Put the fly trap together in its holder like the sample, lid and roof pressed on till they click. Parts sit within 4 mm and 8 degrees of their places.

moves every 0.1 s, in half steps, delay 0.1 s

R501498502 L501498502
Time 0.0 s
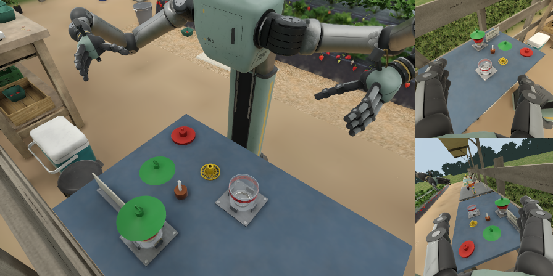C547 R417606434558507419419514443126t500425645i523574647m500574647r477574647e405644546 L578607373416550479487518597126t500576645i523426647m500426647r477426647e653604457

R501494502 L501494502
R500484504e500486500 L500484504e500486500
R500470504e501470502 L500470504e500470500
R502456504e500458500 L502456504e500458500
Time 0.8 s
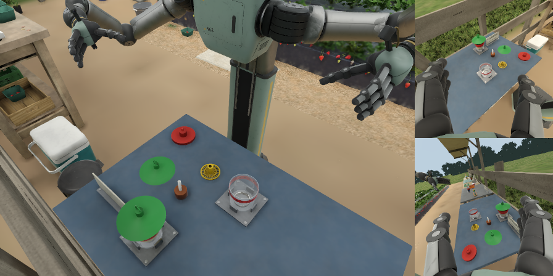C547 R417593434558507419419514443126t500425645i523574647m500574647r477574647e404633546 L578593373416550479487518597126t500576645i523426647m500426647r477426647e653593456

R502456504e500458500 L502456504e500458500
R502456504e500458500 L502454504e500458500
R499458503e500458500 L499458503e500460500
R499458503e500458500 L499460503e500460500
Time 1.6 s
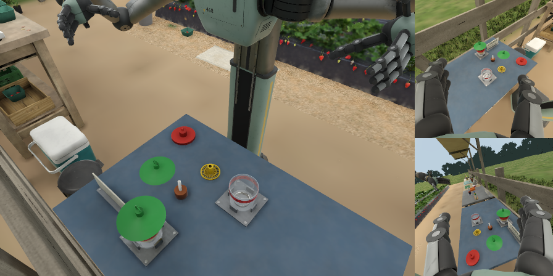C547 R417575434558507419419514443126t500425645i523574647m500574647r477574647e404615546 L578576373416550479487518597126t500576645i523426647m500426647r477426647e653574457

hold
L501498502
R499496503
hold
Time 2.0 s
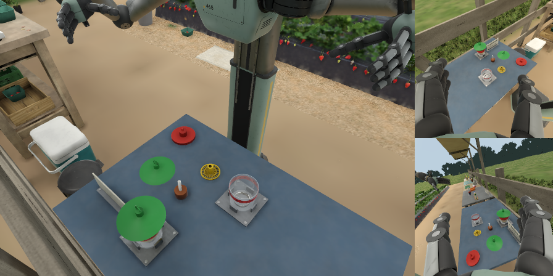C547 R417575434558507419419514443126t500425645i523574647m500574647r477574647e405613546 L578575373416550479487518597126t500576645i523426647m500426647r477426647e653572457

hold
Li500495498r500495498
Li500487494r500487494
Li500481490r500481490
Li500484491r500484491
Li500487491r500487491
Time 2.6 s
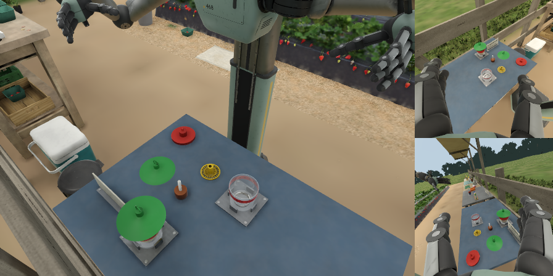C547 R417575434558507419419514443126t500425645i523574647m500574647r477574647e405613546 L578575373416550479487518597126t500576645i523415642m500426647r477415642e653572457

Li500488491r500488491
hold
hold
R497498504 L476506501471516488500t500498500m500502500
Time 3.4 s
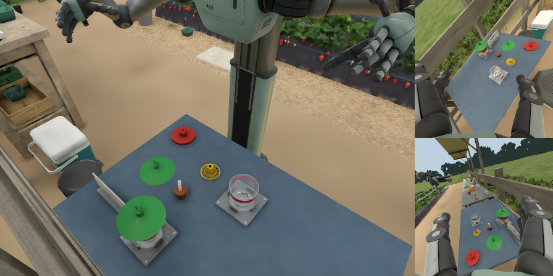C547 R416574435557507418418515444126t500425645i523574647m500574647r477574647e405613547 L569578372419554478512552585122t500571645i523398629m500431647r477398629e653570454

R489500510 L423534495418558459500t500491500m500511500e493478452
R489498510498504501500 L419540495421560460500t500493500m500511500e488480438
R489498510e502500508 L416544494424562458500t500494500m500511500e482476423
R489498510500504500500 L413546494426566458500t500494500m500511500e473476410
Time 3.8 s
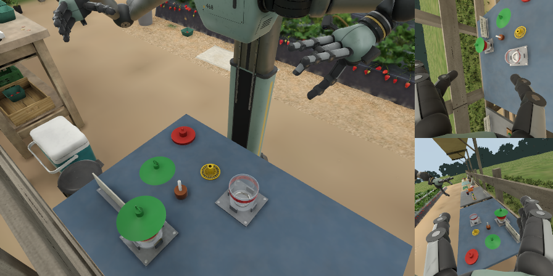C547 R414574437555507417417514446126t500425645i523574647m500574647r477574647e405612549 L552586371426563476558577527098t500560646i523398629m500444647r477398629e651565444

R488500511 L409548494429568456500t500493499m500511500
R488496511500502500500 L407546490432568457500t500492499m500511500
R489498510500504500500 L408550492436568459500t500492499m500512500
R491498509 L406550493438570460500t500492500m500512500
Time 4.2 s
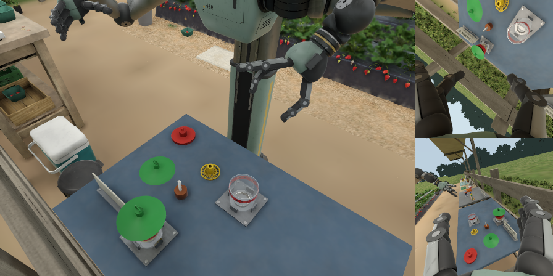C547 R411575438553507416416514448126t500425645i523574647m500574647r477574647e405612551 L532597368436573475574550455078t500553645i523398629m500457647r477398629e643561422

R494498510500502500500 L410548493442570458500t500491500m500512500
R494498510500502500500 L409550491446572456500t500491500m500512500
R493500508 L408552492448574457500t500491500m500505500
L411554494448576457500t500491500m500506500e376532414
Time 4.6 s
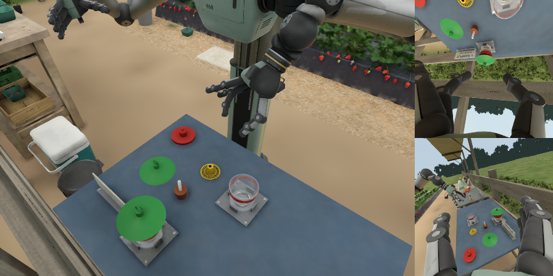C547 R409574440551507414414514450126t500425645i523574647m500574647r477574647e405612553 L512609366446580473543499410056t500544645i523398629m500471647r477398629e622566395

R500498504 L415558497450580456500t500490500e379508432
L422558498452584455500t500488500e388482446
Re500498500 L432558499455586453500t500488500e396464462
L446558501458588454500t500491498i500501501m500514495r500501501e409464473
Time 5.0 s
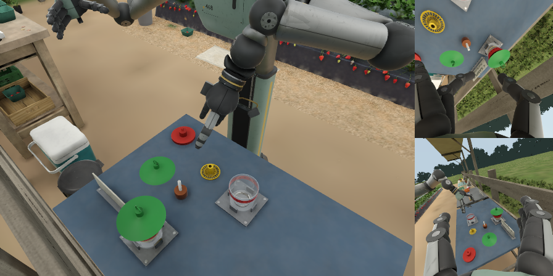C547 R408575440551507414414515450126t500425645i523574647m500574647r477574647e405612553 L493623365456585472478460411041t500534645i523398629m500476647r477398629e597569380

L457562500460590453500t500499500i500500499m500500499r500500499e413470480
L471562501464590453500t500498500m500498500e420486485
L484558504469590453500m500493502e436498490
L492558506471594454500t500498500i500496496r500496496e447508494
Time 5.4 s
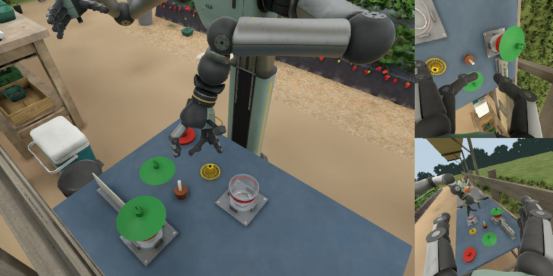C547 R408574440551507414414514450126t500425645i523574647m500574647r477574647e405612554 L483636364469590471417459462030t500528645i523400631m500480645r477400631e579562375

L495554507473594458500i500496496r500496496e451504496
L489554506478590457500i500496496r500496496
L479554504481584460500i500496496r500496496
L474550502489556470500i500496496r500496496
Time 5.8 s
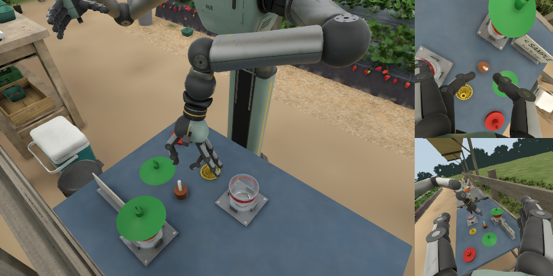C547 R408574440551507414414514450126t500425645i523574647m500574647r477574647e405613553 L481649365479593471406489533032t500526645i523401632m500477646r477401632e567563374

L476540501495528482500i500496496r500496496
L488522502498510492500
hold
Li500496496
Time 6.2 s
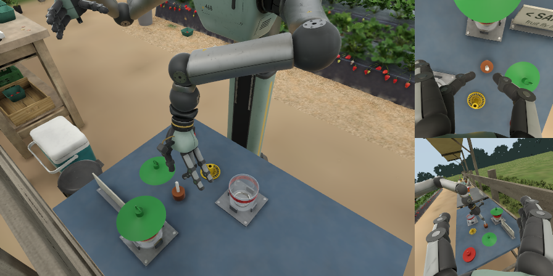C547 R408575440551507414414515450126t500425645i523574647m500574647r477574647e405612553 L476658365486595471418506558032t500526645i523401633m500477646r477401633e555565375

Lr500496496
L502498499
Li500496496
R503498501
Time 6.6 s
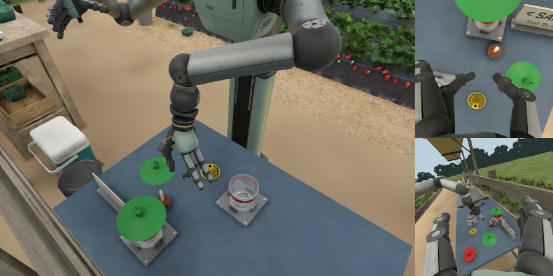C547 R408574440551507414414514450126t500425645i523574647m500574647r477574647e405612553 L477658365486594470418506557032t500526645i523402633m500477646r477402633e555565375

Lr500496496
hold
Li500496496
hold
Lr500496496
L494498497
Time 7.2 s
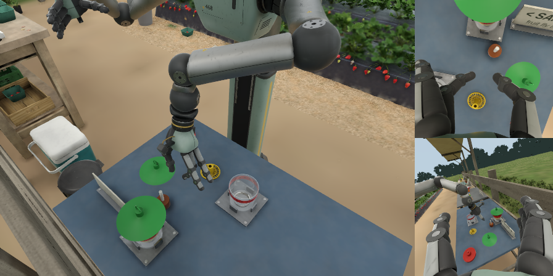C547 R408574440551507414414514450126t500425645i523574647m500574647r477574647e405612553 L477658365486595470418506557032t500526645i523402633m500477646r477402633e555565375

L480498488i500496496
L467500481i500494494
L455504474r500494494
L454514472t500499500i500495496m500502500r500495496
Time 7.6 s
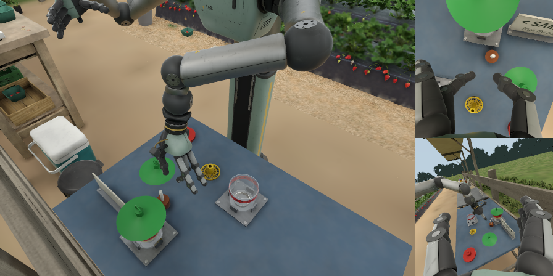C547 R408574440551507414414514450126t500425645i523574647m500574647r477574647e405612553 L471658362486595470418506557032t500526645i523402633m500477646r477402633e552566375

L461528477t500495499i500497498m500507498r500497497
L473538483t500497500i500497497m500502500r500496497
L488544490t500499500
L498540496t500497499i500499499m500504499r500501500
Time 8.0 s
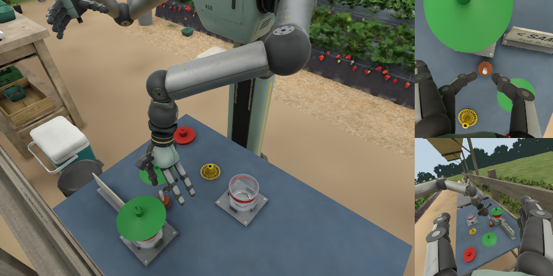C547 R408575440551507414414515450126t500425645i523574647m500574647r477574647e405612553 L463665357486595471418506557025t500523644i523400631m500480646r477399630e543569377

L503530501t500500501i500497497m500500501r500499499
L503516501t500496501i500497497m500503501
L503508501m500503501
Lt500495500m500505500
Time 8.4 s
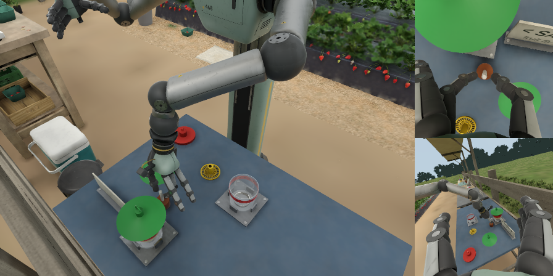C547 R408574440551507414414514450126t500425645i523574647m500574647r477574647e405613553 L463671357486594470418506557023t500522645i523401632m500481647r477397629e541573377

Lt500494500m500505500
Lt500494500m500505500
Lt500494500m500505500
Lt500494500m500505500
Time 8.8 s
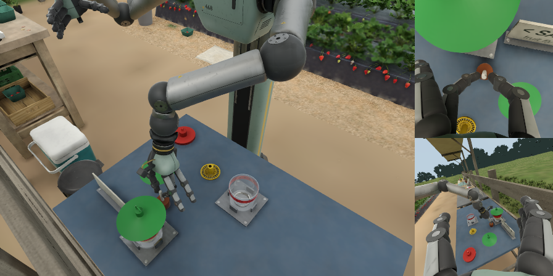C547 R408574440551507414414514450126t500425645i523574647m500574647r477574647e405613553 L463671357486594470418506557011t500516645i523401633m500487647r477397629e541573377

Lt500494500m500505500
Lt500498499m500503499
Lt500494497i500498498m500510495r500504503
Lt500491495i500502501m500516492r500506505
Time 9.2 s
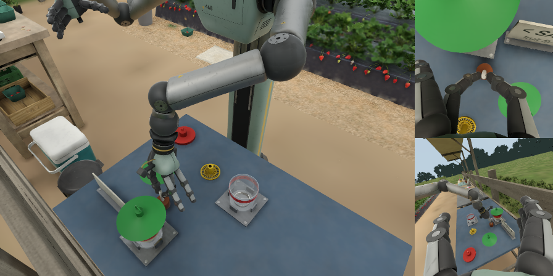C547 R408574440551507414414514450126t500425645i523574647m500574647r477574647e405612553 L463671357486594470418506557007t500513646i523401633m500489647r477397629e541573377

Lt500489495i500505504m500516492r500506505
Lt500489495i500505504m500516492r500506505
Li500504503m500516493r500506505
Li500503502r500507505
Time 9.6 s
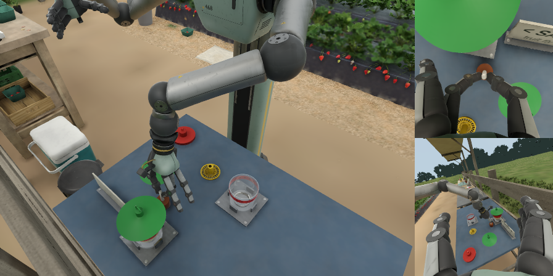C547 R408574440551507414414514450126t500425645i523574647m500574647r477574647e405613553 L463671357486594470418506557004t500512645i523408638m500490646r477404635e541573377

L504496503r500507504
Lr500507504
Li500502501r500507504
Li500502501r500507504
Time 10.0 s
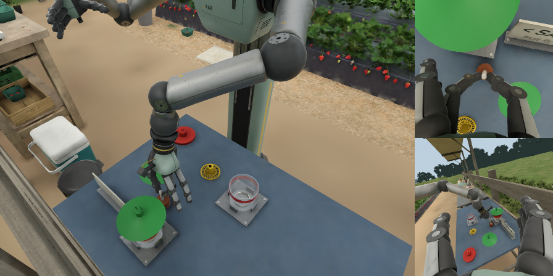C547 R408574440551507414414514450126t500425645i523574647m500574647r477574647e405613553 L463671357486594470418506557004t500512645i523411640m500490646r477412640e542573377

Li500503502r500507504
L505496502i500503502r500507503
L510480502
L521462501i500501500
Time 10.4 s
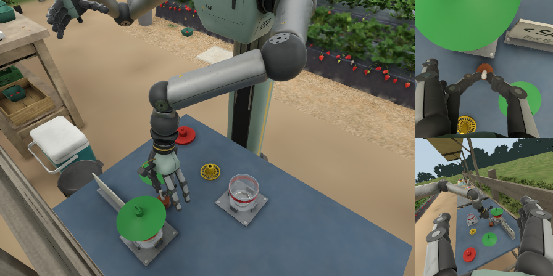C547 R408575440551507414414515450126t500425645i523574647m500574647r477574647e405613553 L463670357486594470418506557004t500512645i523414642m500490646r477420644e542573377

L544452502500498500500
L567446503500494500500t500491497i500501500m500514494
L581448503500490500500t500494498i500503502m500509496
L587450502500488500500t500495498i500503502m500508497r500498500
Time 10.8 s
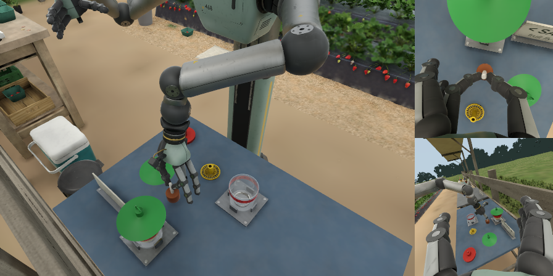C547 R408574440551507414415515450126t500425645i523574647m500574647r477574647e405613553 L474660357487594470417506555005t500512645i523415642m500490646r477422645e551568375

R503498501500502500500 L587454502500488500500t500494497m500510496e566460497
L587458502502486499500t500492497i500500499m500512495r500499500e566454501
L590460503502484499500t500491496i500500499m500514494r500501500e566452506
L593464505502486499500i500501500e573468509
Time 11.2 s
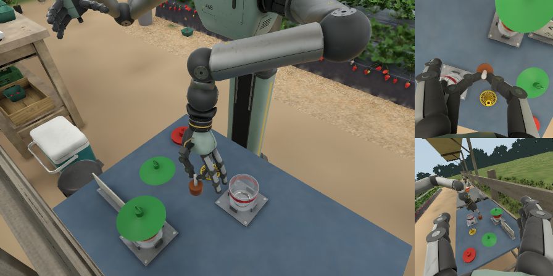C547 R408574440550507414414515451126t500425645i523574647m500574647r477574647e405613554 L493650357490594469411506546005t500513645i523418644m500490646r477420645e568560374

L590468505500486500500t500490496i500504502m500515493r500501500e570474513
L594472503500486500500t500492497m500513494e575478517
L591478502499490498500t500493497m500512495r500501501
L590490503501494497500t500495498i500501500m500508497r500499500
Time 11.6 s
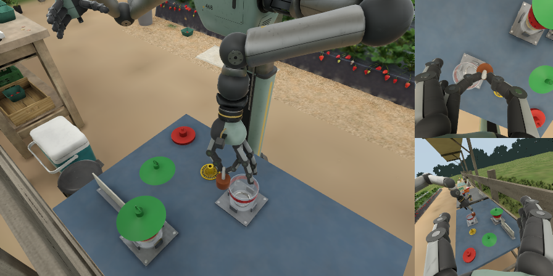C547 R408574440550507414414515451126t500425645i523574647m500574647r477574647e405613554 L513644358493594468407505537005t500512645i523421645m500490646r477422645e585553377

L570504504502496499500i500498499r500497499
L547514503i500496498r500496498
L523512501i500495498r500496498
hold
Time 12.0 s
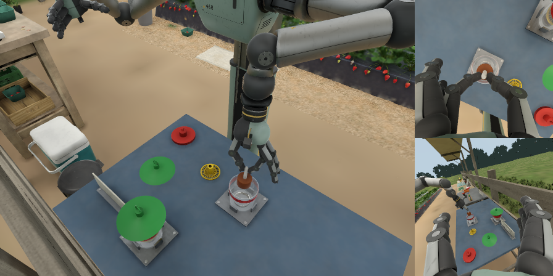C547 R408574440550507414414515451126t500425645i523574647m500574647r477574647e405613554 L526645358494595468406505534005t500513645i523419644m500490647r477419644e600557382

hold
R502498504
hold
L501498502i500499499r500498499
